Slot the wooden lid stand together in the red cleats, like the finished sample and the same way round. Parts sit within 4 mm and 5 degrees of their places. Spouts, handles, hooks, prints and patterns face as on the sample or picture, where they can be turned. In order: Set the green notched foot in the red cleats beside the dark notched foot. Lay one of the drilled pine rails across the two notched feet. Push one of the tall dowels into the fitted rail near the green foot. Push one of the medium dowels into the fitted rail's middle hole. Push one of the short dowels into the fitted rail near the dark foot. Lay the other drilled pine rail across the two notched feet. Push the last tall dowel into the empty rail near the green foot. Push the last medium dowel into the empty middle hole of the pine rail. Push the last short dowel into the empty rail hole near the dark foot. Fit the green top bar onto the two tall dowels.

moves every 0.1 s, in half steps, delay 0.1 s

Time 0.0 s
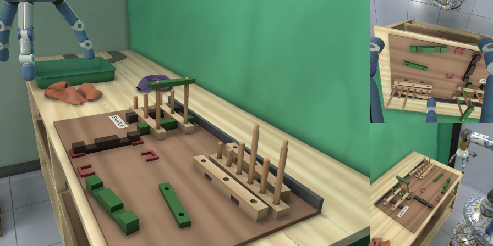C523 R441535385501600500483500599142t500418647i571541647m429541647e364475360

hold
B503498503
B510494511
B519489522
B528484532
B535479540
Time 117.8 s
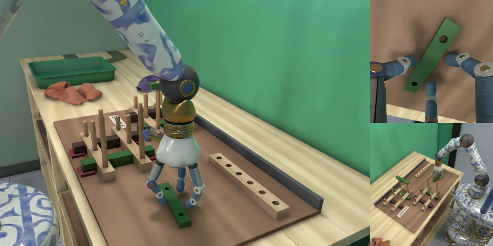C523 R498613400500600500593500536050t500467647i529516647m471516647e447490376

R500506500
hold
hold
Rt500503500i497499500m503498500
Rt500509500i493496500m508495500
Rt500512500i489494500m511494500
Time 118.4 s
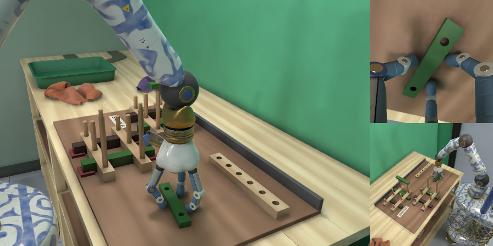C523 R498614400501600500593499536047t500468647i528516647m473516647e449491377

Rt500512500i489494500m510494500
Rt500502499i497498499m504498499
Rt500505497i496496497m506495496
Rt500508495i493493495m509492494
Ri494494496m507493496
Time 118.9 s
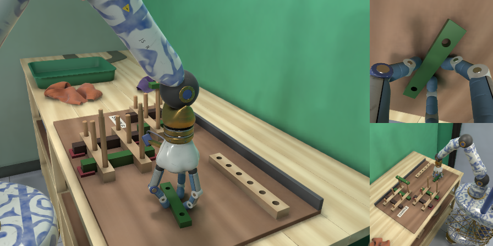C523 R498614400501600500593499536031t500475647i519513646m482512646e449491377

R500496500t500512496i493493497m506493497
R500480500500502500500i495493497
R498460500500504500500t500511497i496493498m504493498
R496436502500512500500
R493418507500522502500t500511496m504491497
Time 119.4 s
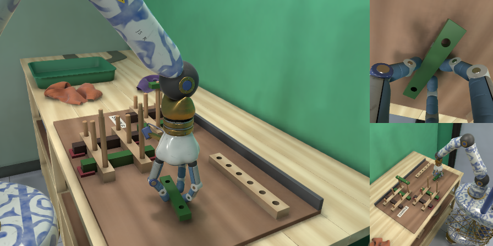C523 R498608401501600500594499533028t500475647i517512645m483511646e446489376

R486414514500530502500
R480418520500534502500i497492498m503491497
R475428523498536502500
R473438525498538502500
R473448529500536502500i498492498
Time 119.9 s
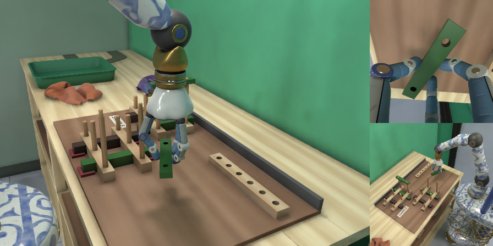C523 R492587405500600501600500504027t500475647i517511645m483511646e433482371

R471456530500536502500
R469462530500536502500
R469468530500536502500t500512495i499492498m502491498
R467470530500536502500
R467474530500536502500
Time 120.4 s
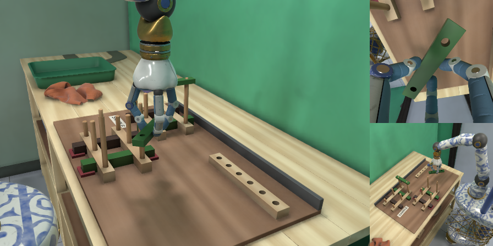C523 R484576413499600501595502470028t500475647i517511646m483510646e426479370

R468476532500536502500
R468476532502536502500
R468478532502538502500
R467480530500538502500
R468480532500536502500
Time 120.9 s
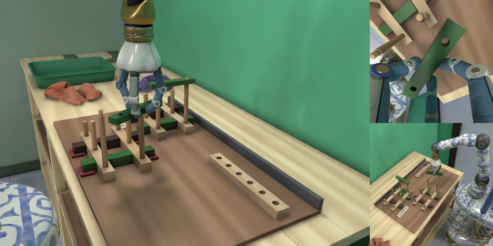C523 R475569422498600503579504439028t500474647i517511646m483510646e421478369

R468480532502536502500
R466484532502536502500
R467490530502534502500
R475504523502528502500
R482514516500520502500
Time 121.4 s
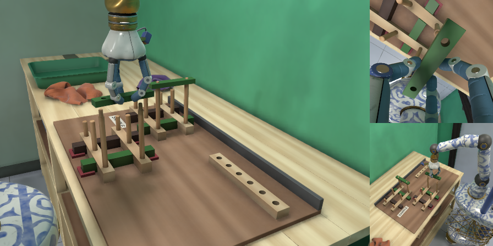C523 R466566431498600505555506417028t500474647i517511646m483510646e418477368

R493512509500510500500
R498504502
hold
hold
R500504500
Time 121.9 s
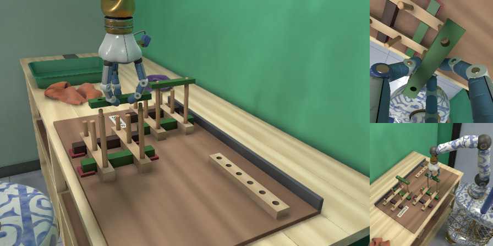C523 R464568432498600505549506413028t500474647i517511646m483510646e418478369

R500508500
R500510500
R500510500
R500512500
R500514500
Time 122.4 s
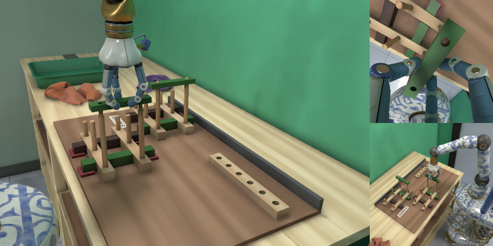C523 R464570432498600505549506413028t500474647i517511646m483510646e418478370

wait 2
R500500500
hold
Rt500510496i499496499m502495498
Rt500503499i500498500m500498500
Rt500499500i501500500m499500500
Rt500499500i501500500m499500500
Rt500498500i502501500m498501500
R500498500t500498500i503501500m497501500
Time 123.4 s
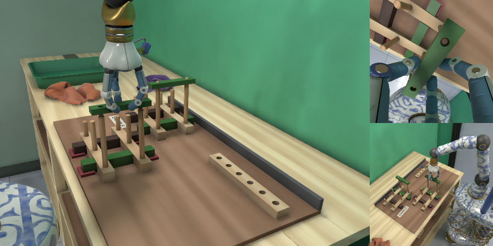C523 R464572432498600505549506413030t500472647i518512646m483511646e419478371

Rt500495499i507503500m492504500
Ri508504500m491504500
Rt500498500i506503501
Ri504502501
Rt500501500
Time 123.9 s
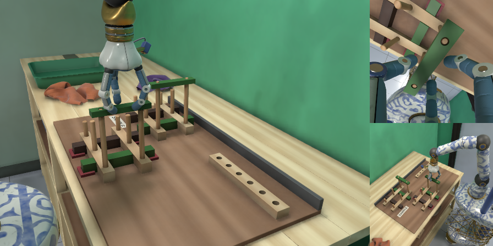C523 R464571432498600505549506413046t500468647i526515646m474515646e419478370

R500492500498500498500
R500484500494500497500
R500480500494500497500
R500482500494500497500
R500488500
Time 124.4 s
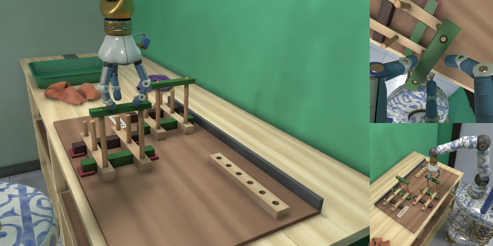C523 R464568432500600502549502413047t500469647i527516647m473516646e418478370

hold
hold
hold
Rt500505500i496497500m503498501
hold
Rt500505500i496497500m504498500
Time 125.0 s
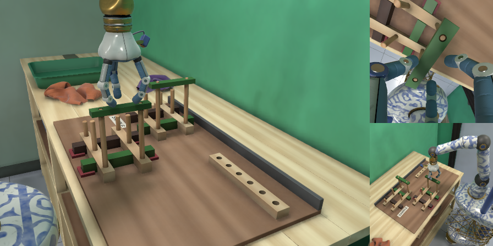C523 R464567432500600501549500413043t500471647i526515647m474515647e418478371

Rt500505500i495497500m505497500
Rt500505500i495498500m505497500
Rt500505500i495498500m504497500
Rt500505500i495497500m505497500
Rt500505500i496497500m505497500
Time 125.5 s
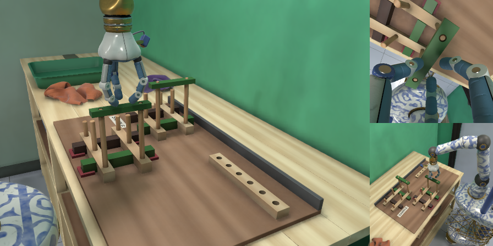C523 R464567432500600501549500413028t500479647i519511647m480512647e418478371

Rt500505500i495497500m505497500
Rt500505500i495497500m505497500
Rt500505500i495497500m505497500
Rt500505500i495497500m505497500
Rt500505500i495497500m505497500
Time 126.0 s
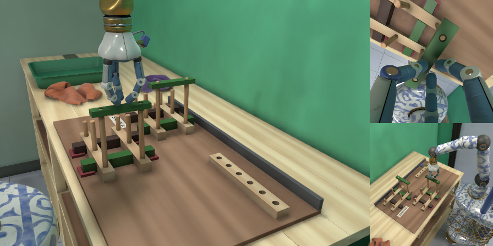C523 R464567432500600501549500413013t500486647i512507647m487507647e418478371

Rt500505500i495497500m505497500
Rt500505500i495497500m505497500
Rt500505500i495497500m506497500
R498500502t500503498i495497497m505498497
R493500509t500507497i491495495m509495495
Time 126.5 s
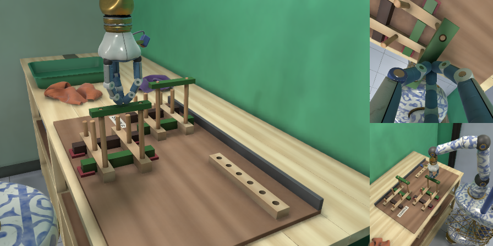C523 R464567432500600501549500413000t500492648i507504648m493504648e418478371

R493502511t500506497i493496496m507496496
R497508506
R498516502t500505498
R500522500
R500526500
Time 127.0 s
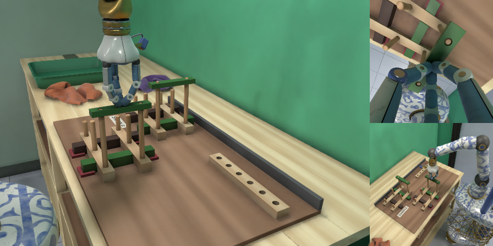C523 R463570434500600501549500413000t500493647i506504647m493504647e418478372

R500528498
R500530500t500515491i481489487m519489487
R500530500t500525483i470482474m530483474
R500524500t500530478i464479465m535480466
R500512498t500529479i465479466
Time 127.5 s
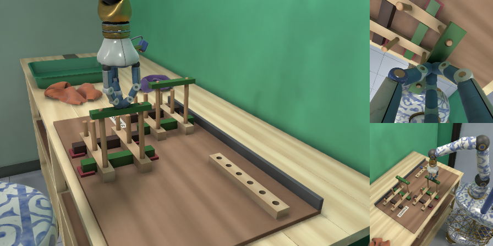C523 R463571434501600501549501413000t500495646i505503646m495503646e419478372

R500506498
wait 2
R500498500t500527480i466480467m533480468
R500490500500498500500t500512490i480488483m519488483
R500482498500486500500t500480501i512506499m488507500
R502476496500474500500t500461501i535519501m464521501
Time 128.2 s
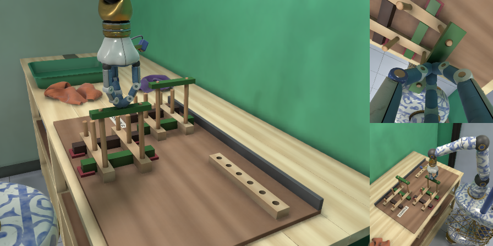C523 R463570434500600501550501413000t500494646i505503646m495503646e418478372

R502480496500468500500t500457502
R502484496500464500500t500469500i532519501m469518501
R501486494500462500500
R501488494500462500500
R501490494500464500500
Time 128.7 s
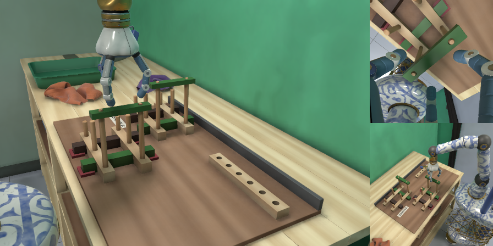C523 R464565433501600501574500432083t500449647i542524647m458524647e418478370

R501490494500462500500
R501490494500462500500
R501490494500462500500
R501490494500462500500
R501490494500462500500
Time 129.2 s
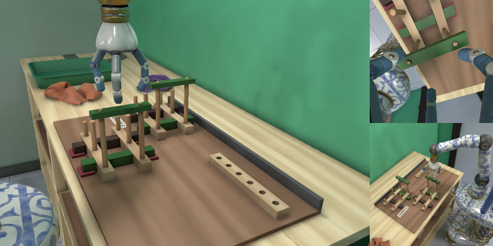C523 R464562431501600501593500462088t500448646i545526646m455526647e417477368

R501490494498464500500
R501490494498464500500
R501490494500464500500
R501490492500462500500
R501490492500462500500
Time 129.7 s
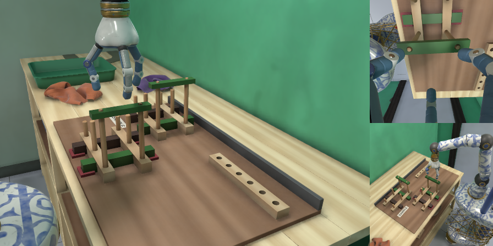C523 R464559429501600501600499497088t500448646i545526646m455526647e416477366

R501490494500462500500
R501492494500464500500
R503492494500464500500
R503492494500462500500
R501490492500462500500
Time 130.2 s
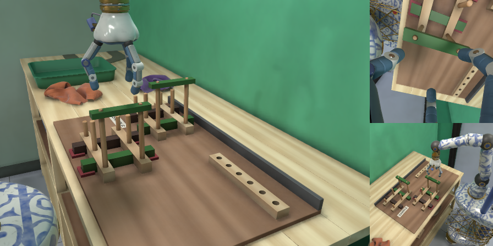C523 R465557427501600501595499532088t500448646i545526646m455526647e415476364

R499490492500464500500
R501490494500464500500
R501492494498462500500
R501492494498462500500
R501492494500464500500
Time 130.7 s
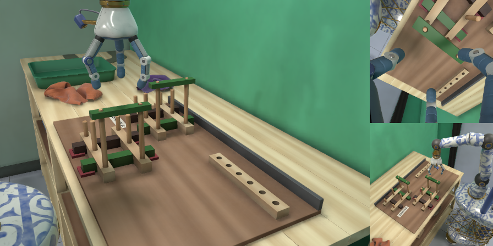C523 R465554426501600501577499563088t500448646i545526646m455526647e414476363

R501492492500462500500
R501492492500462500500
R501492494500462500500
R501490494500464500500
R501490494500464500500
